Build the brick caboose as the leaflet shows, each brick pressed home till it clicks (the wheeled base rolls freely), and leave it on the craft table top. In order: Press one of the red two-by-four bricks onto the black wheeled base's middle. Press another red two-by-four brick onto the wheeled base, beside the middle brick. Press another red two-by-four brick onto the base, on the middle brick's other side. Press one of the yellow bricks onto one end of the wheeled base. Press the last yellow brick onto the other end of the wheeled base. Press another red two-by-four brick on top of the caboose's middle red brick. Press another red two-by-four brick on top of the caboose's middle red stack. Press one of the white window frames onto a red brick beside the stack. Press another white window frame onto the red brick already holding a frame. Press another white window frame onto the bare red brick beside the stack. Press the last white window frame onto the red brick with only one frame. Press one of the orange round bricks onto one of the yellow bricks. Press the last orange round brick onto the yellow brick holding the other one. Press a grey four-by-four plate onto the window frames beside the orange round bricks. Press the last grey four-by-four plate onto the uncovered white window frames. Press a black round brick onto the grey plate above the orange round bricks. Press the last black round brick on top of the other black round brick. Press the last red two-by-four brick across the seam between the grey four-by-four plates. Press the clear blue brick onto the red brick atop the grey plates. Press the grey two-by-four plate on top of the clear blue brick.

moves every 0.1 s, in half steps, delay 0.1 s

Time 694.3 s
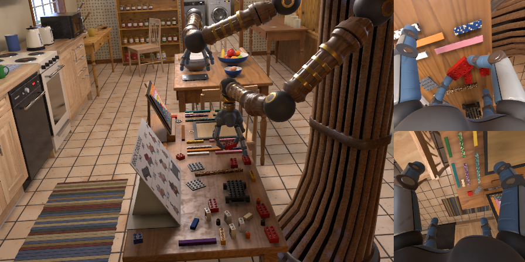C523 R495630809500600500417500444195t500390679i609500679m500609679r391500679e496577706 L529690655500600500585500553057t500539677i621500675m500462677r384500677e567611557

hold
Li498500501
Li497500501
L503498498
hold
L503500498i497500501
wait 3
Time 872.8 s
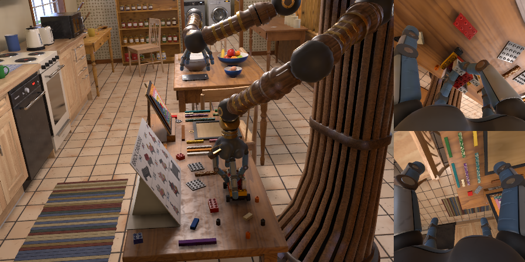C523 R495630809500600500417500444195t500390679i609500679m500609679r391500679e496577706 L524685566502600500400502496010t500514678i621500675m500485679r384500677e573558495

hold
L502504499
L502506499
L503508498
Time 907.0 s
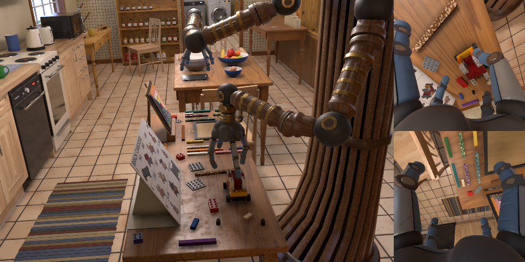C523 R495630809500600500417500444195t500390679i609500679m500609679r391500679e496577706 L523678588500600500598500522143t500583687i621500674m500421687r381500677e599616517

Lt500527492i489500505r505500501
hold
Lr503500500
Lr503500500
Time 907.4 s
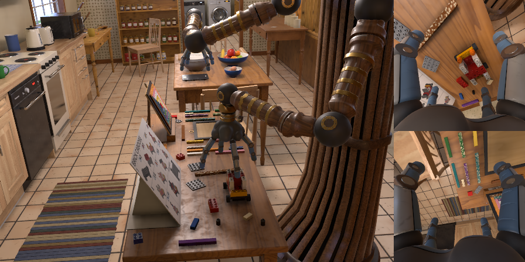C523 R495630809500600500417500444195t500390679i609500679m500609679r391500679e496577706 L523677588500600500598500522195t500610679i610500679m500391679r387500678e599616517

Lt500493500i497500500m500502500r506500500
L501492502502504499500t500486500i491500500m500508500r509500500
L499486506502506499500t500488500i488500500m500512500r512500500
L493486515503508498500t500492500i489500500m500511500r512500500
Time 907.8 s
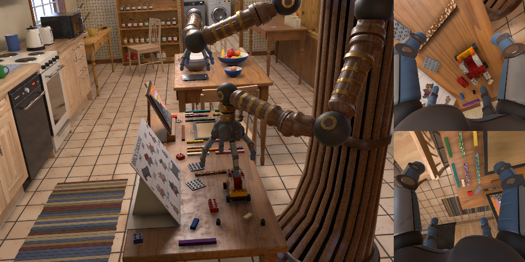C523 R495630809500600500417500444195t500390679i609500679m500609679r391500679e496577706 L523676589500600501598499520180t500598679i602500679m500398679r398500679e598616517

L490488524505512497500t500495500i489500500m500511500r511500500
L484490533507514495500t500496500i489500500m500511500r511500500
L482496537508516497500t500496500i489500500m500511500r511500500
L482498540509516496500t500494500i489500500m500511500r511500500e458484520
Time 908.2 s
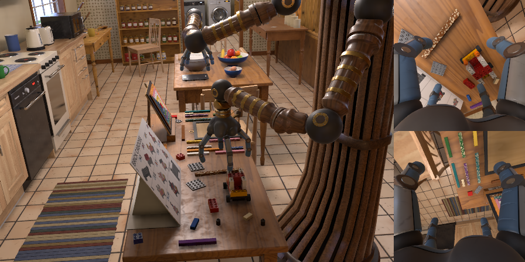C523 R495630809500600500417500444195t500390679i609500679m500609679r391500679e496577706 L520674595504600504599496511163t500593679i590500679m500410679r410500679e593614519

L480500541508516494500t500493500i489500500m500511500r511500500
L479500539508516494500t500492500i489500500m500511500r511500500
L480502541508516494500t500492500i489500500m500511500r511500500
L479500539507516495500t500491500i489500500m500512500r512500500
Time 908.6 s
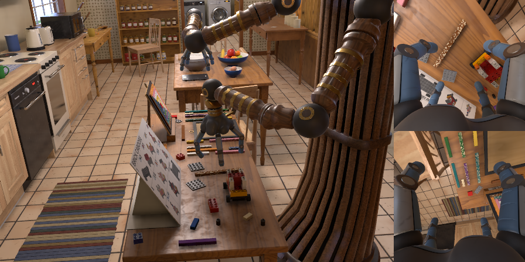C523 R495630809500600500417500444195t500390679i609500679m500609679r391500679e496577706 L514675605510599510599490496139t500583679i575500679m500425679r425500679e582611526

L480500541507518495500t500491500i488500500m500512500r512500500
L482500540507518495500t500491500i495500500m500505500r505500500
L482502540505516494500t500491500i495500500m500505500r505500500
L480502541505516494500t500489500i496500500m500503500e454476539
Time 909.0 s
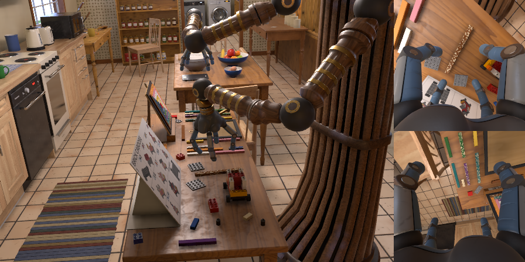C523 R495630809500600500417500444195t500390679i609500679m500609679r391500679e496577706 L510675614517598512597485483118t500572679i566500679m500434679r435500679e573608534

L480502541505516494500t500499499i496500499m500504499r504500499
L480500541507516493500t500496499i490500498m500510498r510500498
L480502541505516494500t500496500i499500500m500501500r501500500
L480504541505516494500t500495500i496500500m500503500r503500500
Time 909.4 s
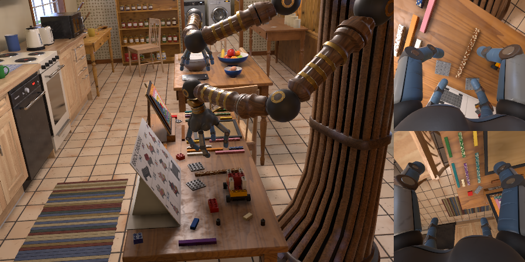C523 R495630809500600500417500444195t500390679i609500679m500609679r391500679e496577706 L505676624525596513593480470104t500565678i559500678m500442678r442500678e564603543

L482508540505516494500i504500501m500496501r496500501
L482512537505516494500
L484520533503516493500
L488528528503516493500r498500500
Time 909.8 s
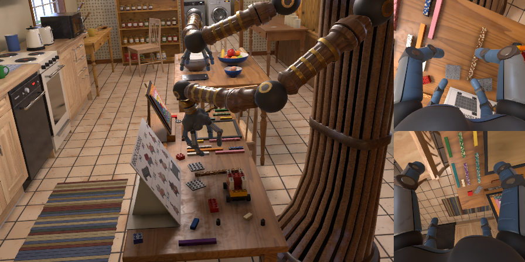C523 R495630809500600500417500444195t500390679i609500679m500609679r391500679e496577706 L501679631532594513588476459105t500563679i561500679m500439679r439500679e559600553

L491532519502514496500
L495530511502508499500
L501526504
L503518500
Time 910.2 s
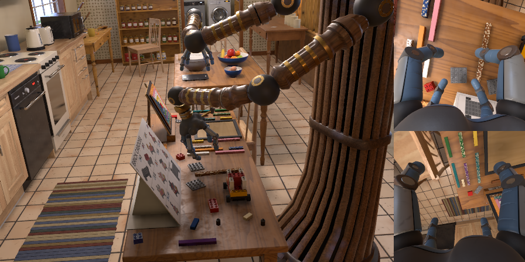C523 R495630809500600500417500444195t500390679i609500679m500609679r391500679e496577706 L499686635536593511583473451105t500563679i562500679m500438679r438500679e555598565

L502510499
L502502499
hold
hold
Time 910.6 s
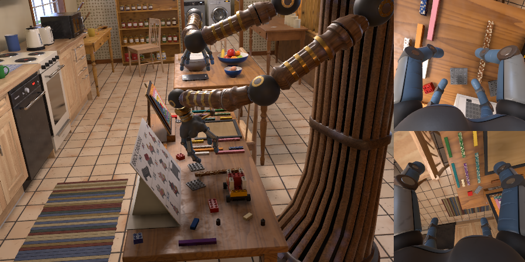C523 R495630809500600500417500444195t500390679i609500679m500609679r391500679e496577706 L499688636536593511583474451105t500563679i562500679m500438679r437500679e555598566

hold
L502504499
L502512499e493494515
L503520500e494494519
L503526500
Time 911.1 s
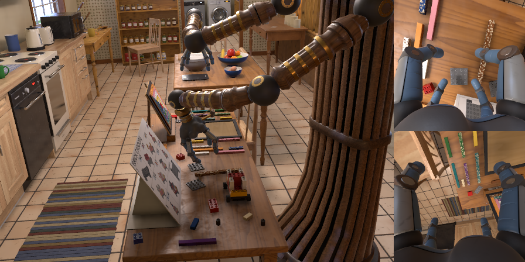C523 R495630809500600500417500444195t500390679i609500679m500609679r391500679e496577706 L499690636536593511583474451105t500563679i562500679m500438679r437500679e554598567

L504532502
L503532500
L503526500
L502520499
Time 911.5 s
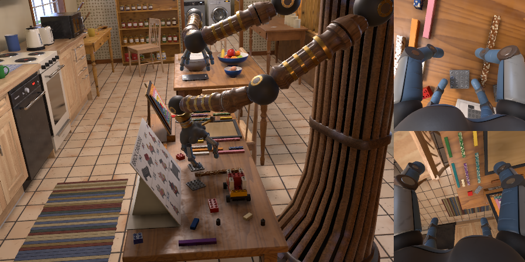C523 R495630809500600500417500444195t500390679i609500679m500609679r391500679e496577706 L499696636536593511583473451105t500563679i562500679m500438679r437500679e555599571

L504512499
L503506498
L503502498
hold
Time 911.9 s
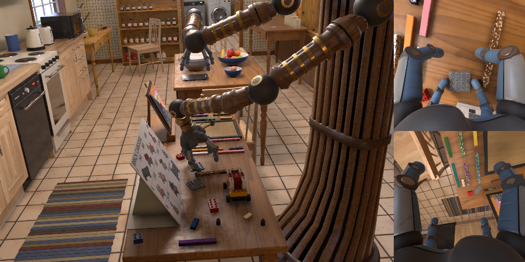C523 R495630809500600500417500444195t500390679i609500679m500609679r391500679e496577706 L499700636536593511583474451105t500563679i562500679m500438679r438500679e555600572

hold
Lt500498500i497500500m500503500r503500500
Lt500492500i491500500m500508500r508500500
Lt500489500i488500500m500512500r512500500
Lt500489500i488500500m500512500r512500500
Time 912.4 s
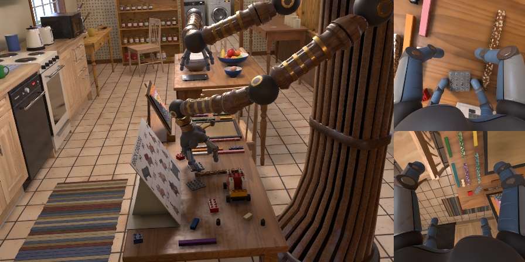C523 R495630809500600500417500444195t500390679i609500679m500609679r391500679e496577706 L499700636536593511583474451096t500558679i557500679m500442679r442500679e555600572

Lt500489500i488500500m500512500r512500500
Lt500489500i488500500m500512500r512500500
Lt500490501i495500500m499500500r499499500
Lt500496500i495500500
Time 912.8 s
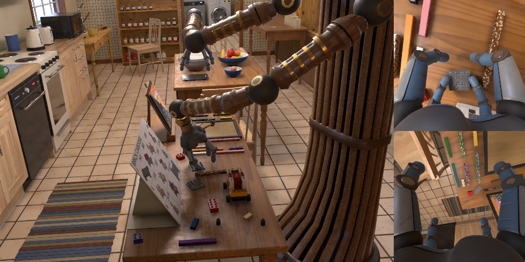C523 R495630809500600500417500444195t500390679i609500679m500609679r391500679e496577706 L499700636536593511583474451075t500546679i545500679m503451680r451502680e555600572

Lt500500499i498500499m497506498r505497498
Lt500499498i493500497m498512497r512498497
Lt500495498i490500496m499517496r517498496
Lt500494498i490500496m497517495r517497495
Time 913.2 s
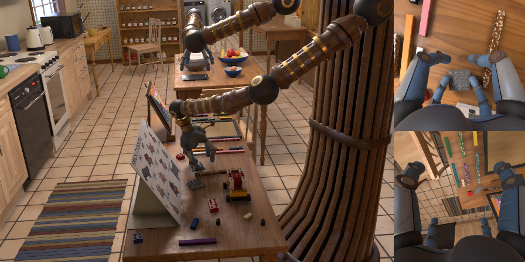C523 R495630809500600500417500444195t500390679i609500679m500609679r391500679e496577706 L499700636536593511583474451068t500541678i538500677m504453679r452504679e555600572

Li493500498
Lm493513496r514494496
Li499500500
hold
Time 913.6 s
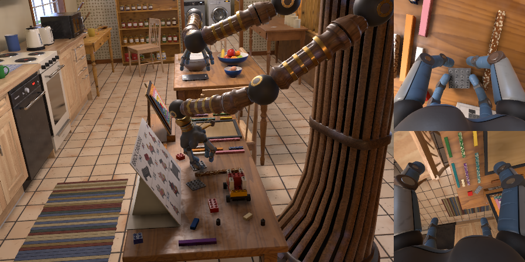C523 R495630809500600500417500444195t500390679i609500679m500609679r391500679e496577706 L499700636536593511583474451060t500536676i530500675m508457679r455507678e555600572

hold
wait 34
L502494499
L502488499
L504480499
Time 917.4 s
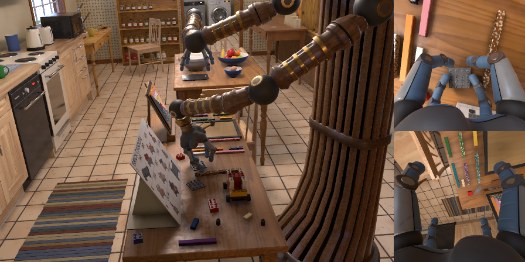C523 R495630809500600500417500444195t500390679i609500679m500609679r391500679e496577706 L498700636536593511583474451059t500536676i530500675m508457679r455507679e555599572

L504476499
L504468499
L503462498
L503462498
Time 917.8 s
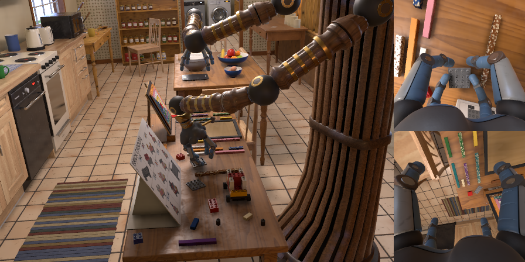C523 R495630809500600500417500444195t500390679i609500679m500609679r391500679e496577706 L499694636535593511583474452059t500536676i530500675m508457679r455507679e555599568

L502464499
L502472499e487484499
L503482498
L504490499
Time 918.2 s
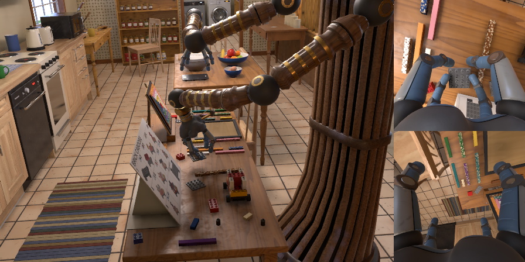C523 R495630809500600500417500444195t500390679i609500679m500609679r391500679e496577706 L498688636535593511584474452059t500536676i530500675m508457679r455507679e554597566

hold
hold
hold
L507504503500504500500
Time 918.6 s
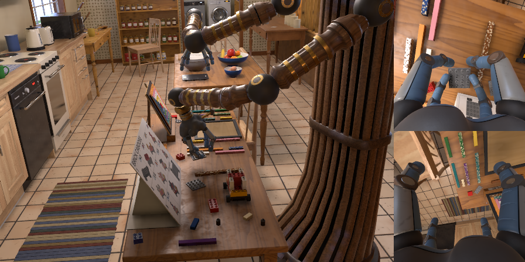C523 R495630809500600500417500444195t500390679i609500679m500609679r391500679e496577706 L499687636536593511583474451059t500536676i530500675m508457679r455507679e554597565

L512508506500510503500
L518514512499514506500
L522518514499516506500
L523522516499520506500
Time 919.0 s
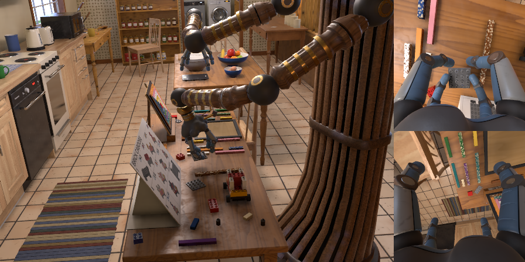C523 R495630809500600500417500444195t500390679i609500679m500609679r391500679e496577706 L502690638534594507579476444059t500536676i530500675m508457679r455507679e555598567

L522524514500522507500
L515522511500518507500
L508520504499514506500
L506516501500510503500
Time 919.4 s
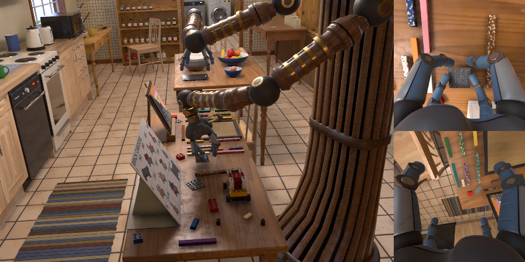C523 R495630809500600500417500444195t500390679i609500679m500609679r391500679e496577706 L504696641531595502571479433059t500536676i530500675m508457679r456507679e556600569

L504512499500504503500
hold
hold
hold
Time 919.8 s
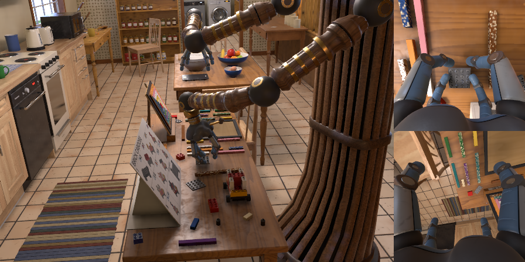C523 R495630809500600500417500444195t500390679i609500679m500609679r391500679e496577706 L504697641530596501570479432059t500536676i530500675m508457679r456507679e556600570

hold
L502504499501500502500
L503510500
L504512499501500502500
L504512499
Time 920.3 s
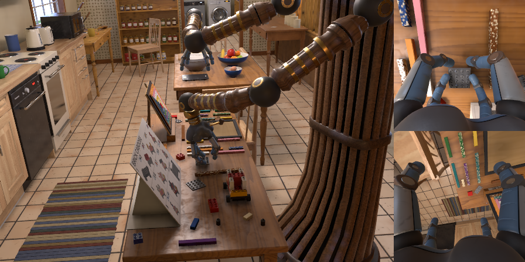C523 R495630809500600500417500444195t500390679i609500679m500609679r391500679e496577706 L504699641529596502570480432059t500536676i530500675m508457679r456507679e557601570

L503508498500500503500
L502504499
L502504499
L503504498
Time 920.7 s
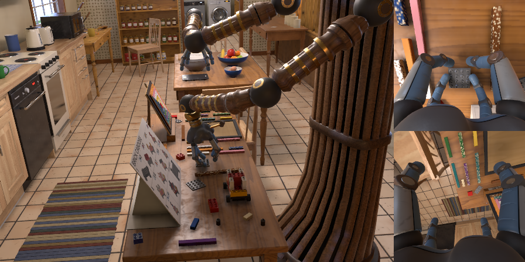C523 R495630809500600500417500444195t500390679i609500679m500609679r391500679e496577706 L504701641528596502571481432059t500536676i530500675m508457679r456507679e557602571

L503502498
Lm493512496r512496496
Lt500507501i508500502m492504498r504496498
Lt500519503i523500504m492490500r491496500
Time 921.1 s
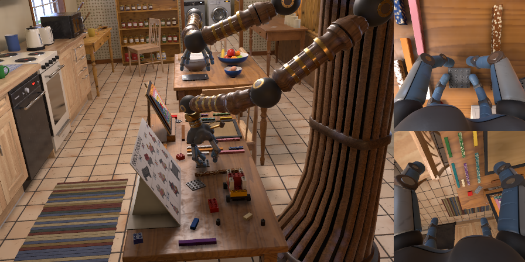C523 R495630809500600500417500444195t500390679i609500679m500609679r391500679e496577706 L504702641528596501571481432059t500536676i530500675m508457678r456509678e557602571

Lt500526503i532500504m493480501r481495501
Lt500521502i527500503m496479501r480495501
Lm497482500r482495500
Li506500500m497485500r486494500
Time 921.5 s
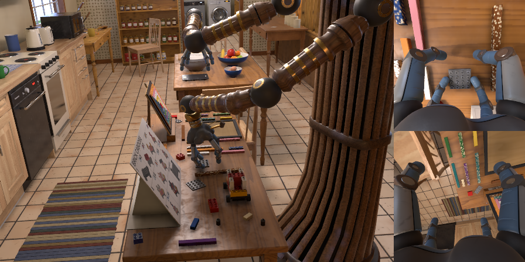C523 R495630809500600500417500444195t500390679i609500679m500609679r391500679e496577706 L504701641528596502571481432100t500562679i560500679m502442678r442504678e557602570

Lm497487500r489493500
Lr491494501
Lm497491501
Lm498493501r493495501
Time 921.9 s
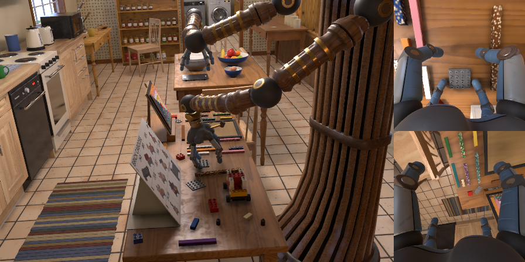C523 R495630809500600500417500444195t500390679i609500679m500609679r391500679e496577706 L504701641527596501571481432111t500564679i563500679m500433678r435500678e557602570

Lm498494501
Lr494496502
Lm498496502
Lr495497502
Lm498497502
L503496498m498498501r495497501
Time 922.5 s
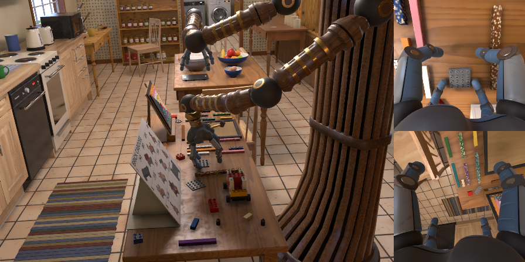C523 R495630809500600500417500444195t500390679i609500679m500609679r391500679e496577706 L504701641527596501571481432111t500564679i563500679m500433679r435500679e557602570

L503486498r496497501
L503468500m499500500e489484498
L503456500m501503500r504502500e487480492
L504456499m502504499r505503499
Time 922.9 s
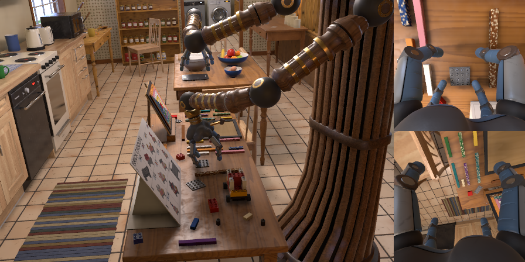C523 R495630809500600500417500444195t500390679i609500679m500609679r391500679e496577706 L504695641527596502571481432112t500564679i563500679m498432680r431497680e556600567

L506464498
L503474498
L502486499m500501500
hold
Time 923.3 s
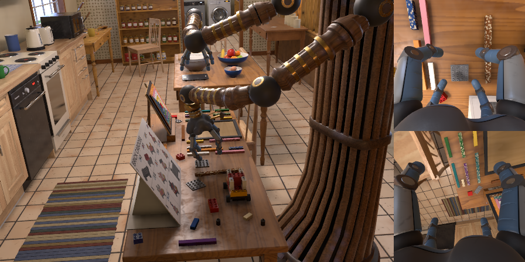C523 R495630809500600500417500444195t500390679i609500679m500609679r391500679e496577706 L504690641527596502571481432109t500564679i563500679m500435679r435500679e555599565

L503496500
hold
hold
Li501500500
Lt500507502i512500502m500494502r489500502
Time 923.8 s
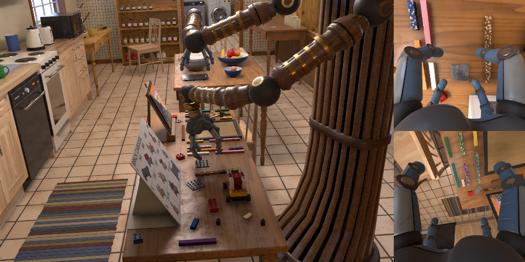C523 R495630809500600500417500444195t500390679i609500679m500609679r391500679e496577706 L504689641528596502571481432108t500564679i564500679m500436679r435500679e555599565

Lt500518503i535500501m500479503r466500501
Lt500536502i562500490m500466502r434500488
Lt500535499i565500480m500466499r434500479
Lt500526496i548500478m500473496r454500479
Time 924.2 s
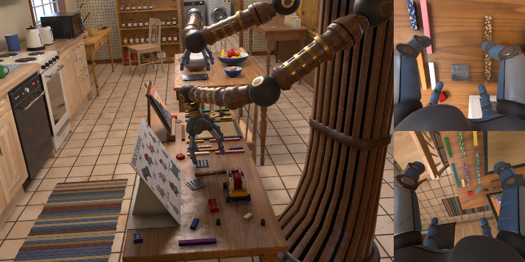C523 R495630809500600500417500444195t500390679i609500679m500609679r391500679e496577706 L504689641528596502571481432173t500597682i620500674m500405682r377500673e555599565

Lt500511497i525500485r478500485
Lt500506498i511500492m500493498r491500493
hold
hold
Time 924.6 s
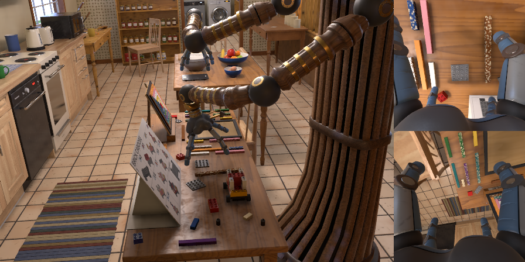C523 R495630809500600500417500444195t500390679i609500679m500609679r391500679e496577706 L504689641528596502571481432195t500609679i646500658m500391679r355500658e555599565

L503498500500502500500t500494500m500503500
L504496502501504502500t500488500m500509500
L503494505500506503500t500487500m500512500
L503494505500506503500t500490500m500512500
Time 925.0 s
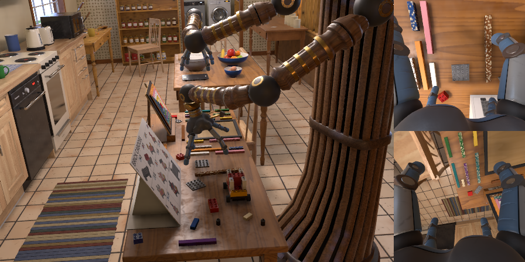C523 R495630809500600500417500444195t500390679i609500679m500609679r391500679e496577706 L504689642527596501569481430181t500599679i646500657m500399679r354500657e555598566

L503492508500508503500t500494500m500512500
L504494509501510504500t500496500m500512500
L505494511501510504500t500496500m500512500
L502494510501510504500t500494500m500512500
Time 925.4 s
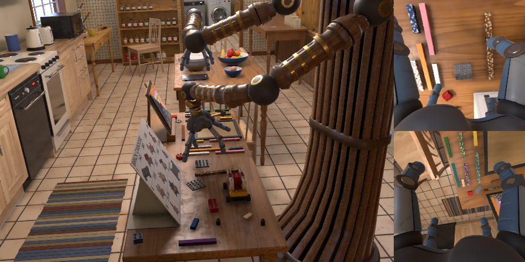C523 R495630809500600500417500444195t500390679i609500679m500609679r391500679e496577706 L505688643525597499565483426161t500593679i646500657m500412679r354500657e555598566

L502494510500510503500t500492500m500512500
L502496510500510503500t500492500m500512500
L504496512501510504500t500492500m500512500
L502496513502510503500t500492500m500512500
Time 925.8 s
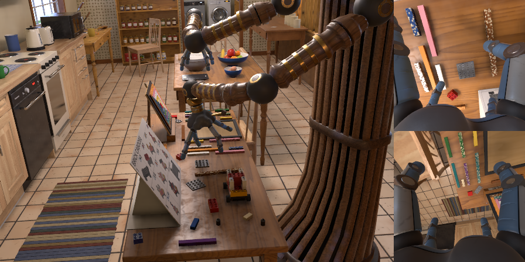C523 R495630809500600500417500444195t500390679i609500679m500609679r391500679e496577706 L505687646522598497559485420135t500582679i646500657m500428679r354500657e554597568

L501498512502510503500t500492500m500512500
L502498510501510504500t500491500m500512500
L502498510501508504500t500491500m500512500
L501500512501508504500t500490500m500512500
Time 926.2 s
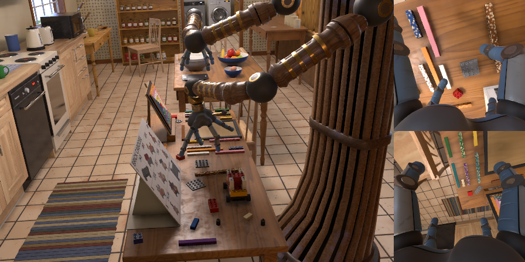C523 R495630809500600500417500444195t500390679i609500679m500609679r391500679e496577706 L504687649519598497553487416110t500572679i646500657m500442679r354500657e553597570

L500502510501510504500t500488500m500512500
L500502510501510504500t500488500m500512496
L500502510501510504500t500488500m500512491
L499502508502510503500t500488500m500511489
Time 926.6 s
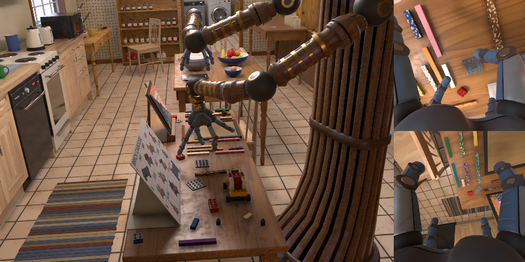C523 R495630809500600500417500444195t500390679i609500679m500609679r391500679e496577706 L503688652516599496547489412081t500557679i646500657m500457675r354500657e553596572

L498504504502510503500t500488498m500505493e492490510
L497506500501510504500t500488494m500504494
L495506496501510504500t500488489
L494504492502510503500t500493493
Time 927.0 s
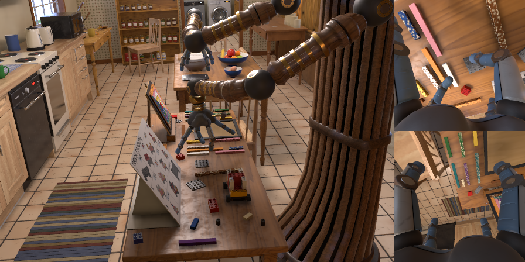C523 R495630809500600500417500444195t500390679i609500679m500609679r391500679e496577706 L502690652513599495540490409058t500541673i646500657m500464666r354500657e552595573

L495504489502510503500t500495494
L498504490501508504500t500496497m500501500
L500502490501508504500t500498500i498500502m500504498r503500503
L499502488502510503500t500500499i499500500m500500499r500501500
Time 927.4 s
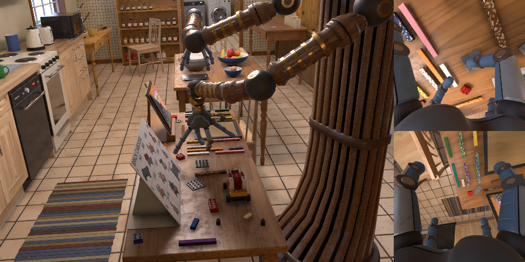C523 R495630809500600500417500444195t500390679i609500679m500609679r391500679e496577706 L501691650510599495534492406050t500535667i646500658m500466665r355500658e552595570

L498504490502510503500m500501499
L496502488502510503500t500500498i502500498m500498501r498500499
L499502488502510503500t500499498
L499502488502510503500
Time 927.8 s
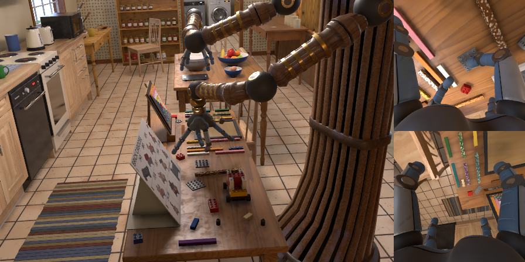C523 R495630809500600500417500444195t500390679i609500679m500609679r391500679e496577706 L499692648508600497526495404051t500536666i643500660m500466665r354500657e553596567

L499502488501510504500
L498502487501510504500
L498502487501510502500
L499502488501510502500
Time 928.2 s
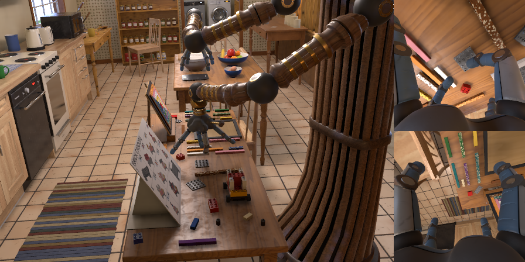C523 R495630809500600500417500444195t500390679i609500679m500609679r391500679e496577706 L498693645505600497519496402050t500535665i644500659m500465665r354500657e553596565

L499502488502508503500
L499502488502508503500
L498502487502510503500
L499502488502510503500
